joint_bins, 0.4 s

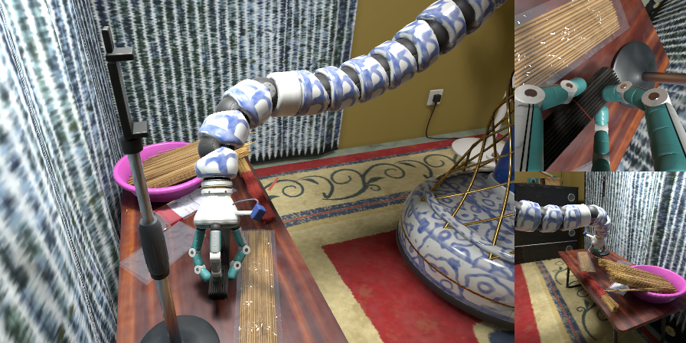R joints -12 20 2 9 38 -27 -10, 915 131 63, 15 61 -78, 93 17 31, 25, tips 0 -27 145, 9 6 140, -19 13 145. Torso joints 122. Camera 964 574 559, -23 -82 -52, -96 28 -1

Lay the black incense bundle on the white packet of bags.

128 128 128 128 128 128 128 18 128 128 128 129 129 129 128 128 127 128
